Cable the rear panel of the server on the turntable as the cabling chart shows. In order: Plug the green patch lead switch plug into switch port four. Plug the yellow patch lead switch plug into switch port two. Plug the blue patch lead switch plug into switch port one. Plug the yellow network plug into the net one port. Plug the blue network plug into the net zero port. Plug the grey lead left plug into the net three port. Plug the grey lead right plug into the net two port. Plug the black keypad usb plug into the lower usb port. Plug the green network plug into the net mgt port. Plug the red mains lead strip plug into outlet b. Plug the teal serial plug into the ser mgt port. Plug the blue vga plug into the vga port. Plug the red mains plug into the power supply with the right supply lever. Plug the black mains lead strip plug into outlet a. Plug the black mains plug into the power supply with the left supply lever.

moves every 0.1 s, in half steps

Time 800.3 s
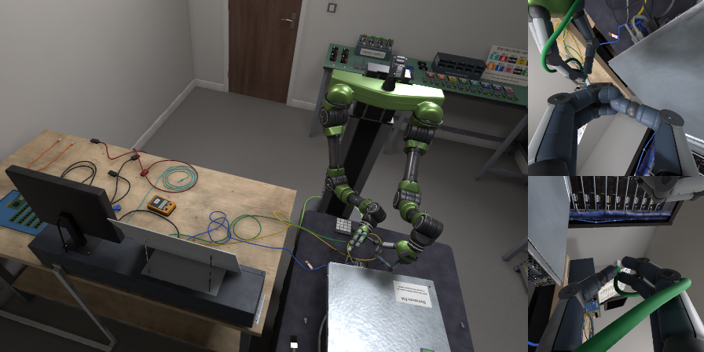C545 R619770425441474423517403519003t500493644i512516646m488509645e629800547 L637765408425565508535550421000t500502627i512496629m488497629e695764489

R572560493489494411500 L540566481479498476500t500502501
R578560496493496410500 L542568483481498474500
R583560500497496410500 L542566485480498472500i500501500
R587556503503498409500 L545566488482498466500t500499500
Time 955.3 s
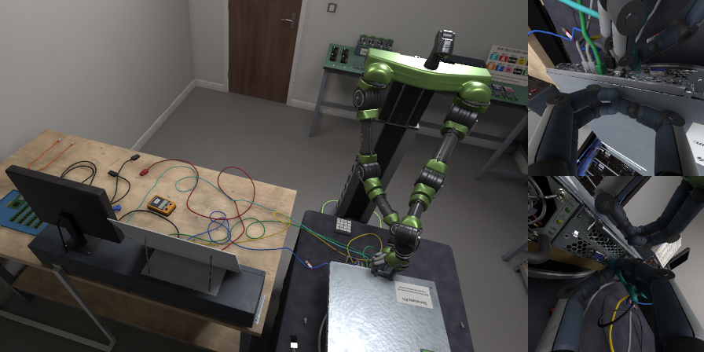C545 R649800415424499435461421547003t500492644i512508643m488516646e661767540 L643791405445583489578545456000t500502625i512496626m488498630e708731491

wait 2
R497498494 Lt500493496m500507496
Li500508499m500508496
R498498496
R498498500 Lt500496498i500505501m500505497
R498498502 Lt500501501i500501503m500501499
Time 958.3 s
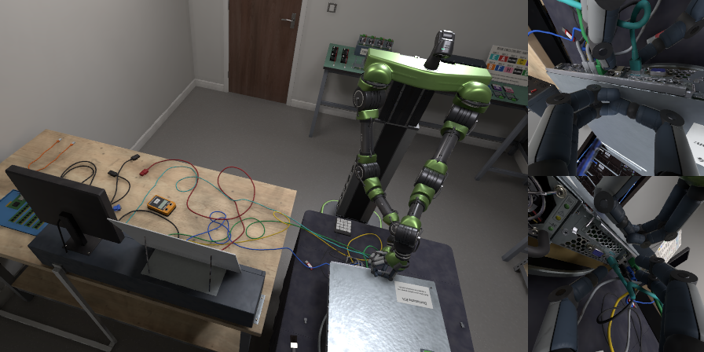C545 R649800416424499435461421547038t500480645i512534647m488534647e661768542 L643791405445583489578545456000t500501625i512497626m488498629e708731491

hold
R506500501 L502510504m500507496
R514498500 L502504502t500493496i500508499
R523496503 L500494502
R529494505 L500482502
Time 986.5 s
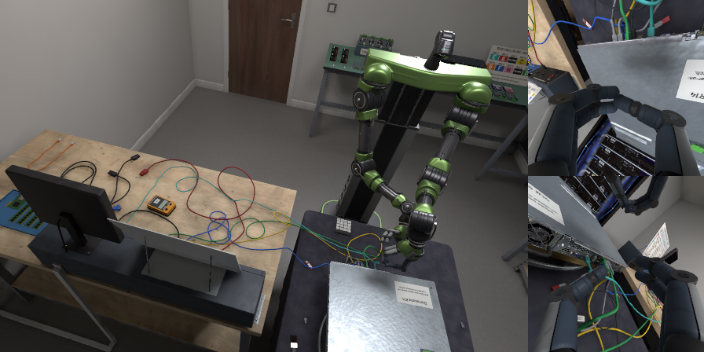C545 R662782434424499435461421547038t500480645i512534647m488534647e661775557 L644764402445583489578545456000t500506630i512495632m488496632e707724488

Lt500556516i500448518m500444517
Lt500556504i500448508m500444507
Li500465499
Lt500516497i500480496m500480495
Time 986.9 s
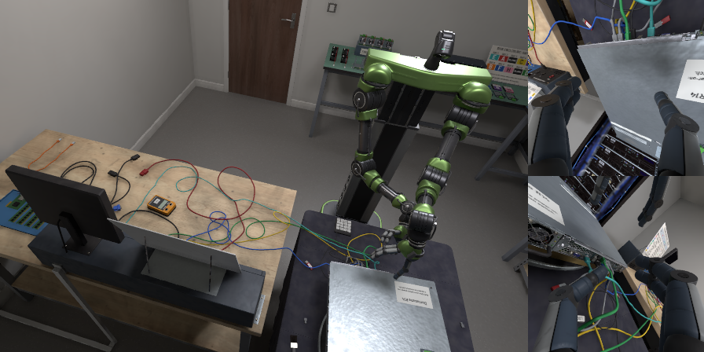C545 R662782434424499435461421547038t500480645i512534647m488534647e661775557 L644764402445583489578545456116t500570647i512439650m488435650e707724488

Lt500505499i500487497
hold
R499496504 L506492499502496504500t500493500i500505499m500506500
R493488509504500501500 L517474492505488509500t500488500i500511500m500512500
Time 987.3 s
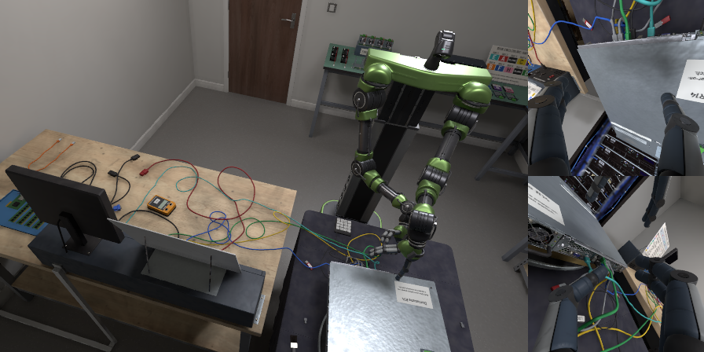C545 R662782434424499435461421547038t500480645i512534647m488534647e661775557 L644764402445583489578546456126t500573646i512429647m488429647e707724488

R484480516510502503500 L534452484513476521500t500489499i500510499
R474470521517504504500 L551430476521460536500t500490499i500509499m500510499
R463466527523504503500 L567416470528448549500t500489499i500510499m500510499
R453464528526506499500 L580406466531442559500t500488500i500511500m500511500
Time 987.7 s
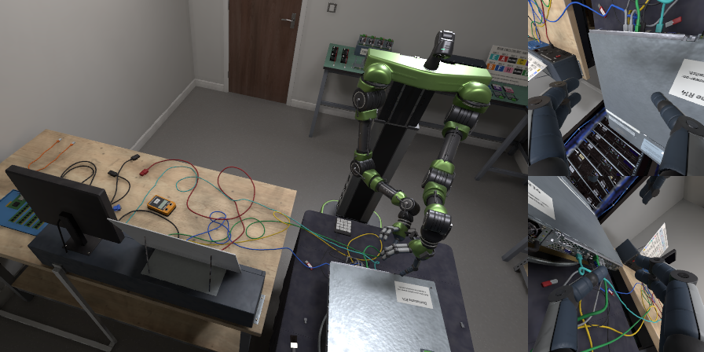C545 R659779437423503436462417542038t500480645i512534647m488534647e660775558 L650755398435575485575561475097t500558645i512443647m488444647e713725485

R445468529527506493500 L590400465534440562500t500487500i500512500m500512500
R439470530526504485500 L601400467534442564500t500487500i500512500m500512500
R433476530525504477500 L607402469536444566500t500488500i500512500m500512500
R429480529522502469500 L615406472537444568500t500488500i500512500m500512500
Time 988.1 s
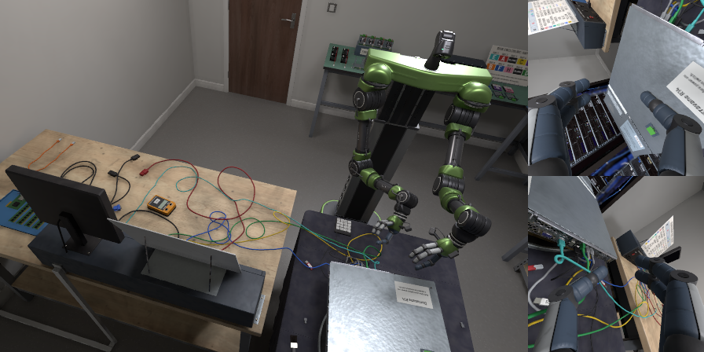C545 R650775441422517440458415530038t500480645i512534647m488534647e658776558 L665739392420553472552585510067t500542645i512458647m488458647e726729481

R427482529520500463500 L622410475539446568500t500498500i500501500m500501500
R427484529517498460500 L631414480539446568500t500492499i500506499m500506499
R427482531513498456500 L635416485541448568500t500496500i500505500m500505500
R425480531508496453500 L642420491543448567500i500505500m500505500
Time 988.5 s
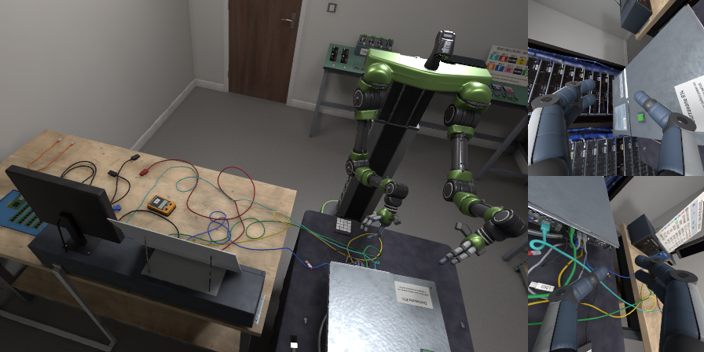C545 R638773445428539442441423522038t500480645i512534647m488534647e653776558 L684725387416530455512591539051t500534645i512465646m488465646e741734480

R426476535504494451500 L644424494545450567500t500496500i500503500m500503500
R426472537500492450500 L649426500549452567500t500487497i500509498m500509498
R429468543494492448500 L650428508551454566500t500501500i500501500m500501500
R429462549488490449500 L653430515554454564500
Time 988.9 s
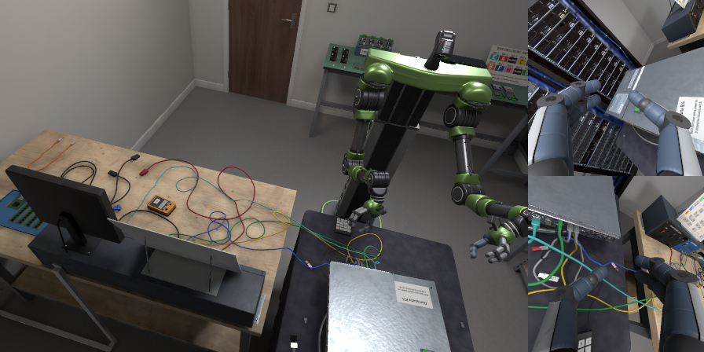C545 R627770450444557440421441518038t500480645i512534647m488534647e646776559 L708712386423514438467575557037t500526644i512471645m488472645e756740482

R431456559482490450500 L654434521560456559500
R434448571478488450500 L655434529563456555500
R439442580472486451500 L654434535568458548500
R447434591464486454500 L650432542570458542500
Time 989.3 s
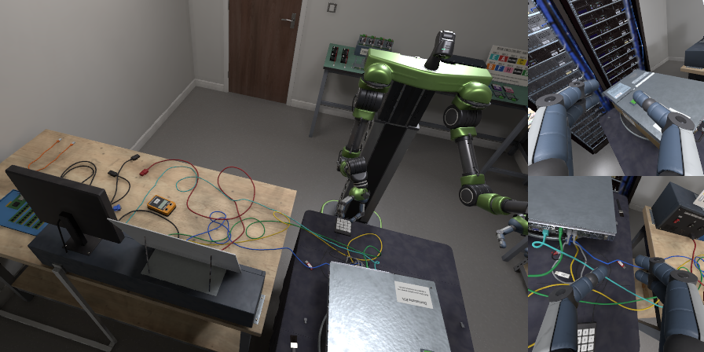C545 R617763460465563431407467517038t500480645i512534647m488534647e640778565 L733702389436515425434539564047t500533645i512468646m488469646e768742485

R456432600458486457500 L643428547572456529500
R469428607453488461500 L635428552573452517500
R480434601456490467500 L621430552567452506500
R490446582463494476500 L596442545550460500500
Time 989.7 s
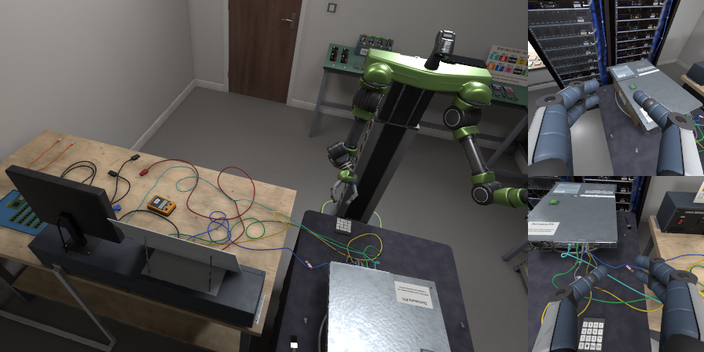C545 R612752475483551416401492515038t500480645i512534647m488534647e641780577 L755692396452538421416506554047t500533645i512468646m488469646e779735484

R495462555474496485500 L566458532534472498500
R498480531 L536476518518484498500
hold
hold
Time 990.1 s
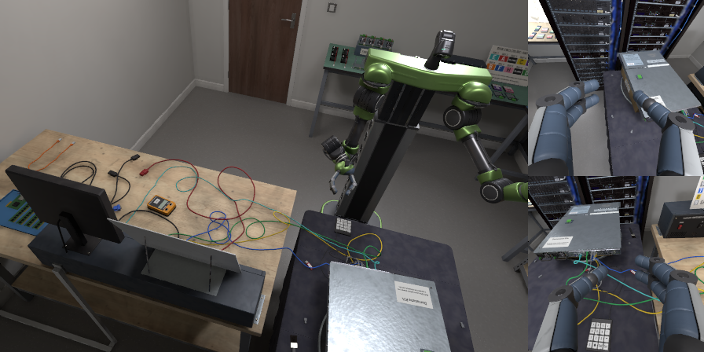C545 R611747482488542410401500514038t500480645i512534647m488534647e644781583 L764687400462550422410500544047t500533645i512468646m488469646e784730482

hold
hold
hold
hold
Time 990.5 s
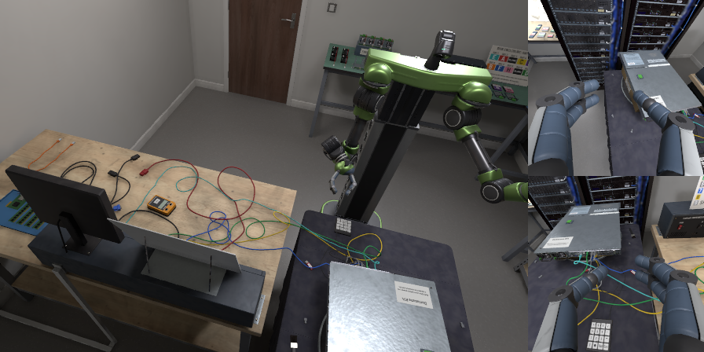C545 R611747482488542410401500514038t500480645i512534647m488534647e644781583 L764687400463550422410500543047t500533645i512468646m488469646e784730482

R498498502
R496500502 L496496502
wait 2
L497498504
hold
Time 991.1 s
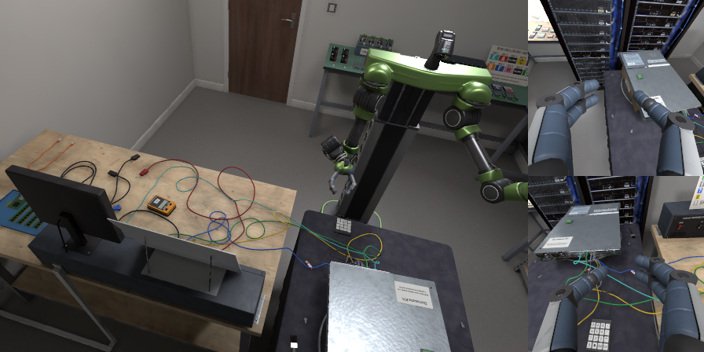C545 R611747482488542410401500514038t500480645i512534647m488534647e644781583 L763687400463550422410500543047t500533645i512468646m488469646e784729482

hold
hold
B500499500
B501494499
B501487497
